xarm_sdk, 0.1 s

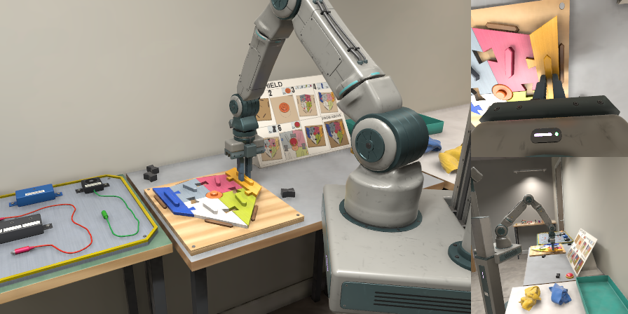R 391 -346 46, 1 0 -100, -81 -59 0, 12. Base. Camera 238 807 569, 14 -92 -37, -99 -15 -1
arm.set_servo_cartesian([391.3, -346.4, 46.3, -179.8, -0.3, -53.9])
arm.set_gripper_position(92)
base.move(0.0, 0.0, 0.0)

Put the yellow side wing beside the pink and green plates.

arm.set_servo_cartesian([391.4, -346.5, 39.6, -179.8, -0.3, -53.9])
arm.set_gripper_position(0)
base.move(-0.3, 0.0, 0.0)
